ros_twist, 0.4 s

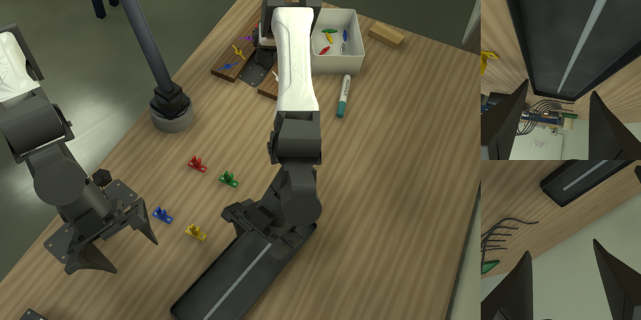R 243 -320 161, 75 -6 -66, 30 92 25, 75. L 368 -147 53, -4 -63 -77, 100 -4 -2, 75. Camera 518 -417 827, -32 43 -84, 78 63 3

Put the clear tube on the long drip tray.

right_twist: {linear: {x: 0.000, y: 0.000, z: 0.000}, angular: {x: 0.00, y: 0.00, z: 0.00}}
right_gripper: {position: 0.075}
left_twist: {linear: {x: 0.014, y: 0.066, z: 0.123}, angular: {x: -0.05, y: -0.05, z: 0.02}}
left_gripper: {position: 0.075}
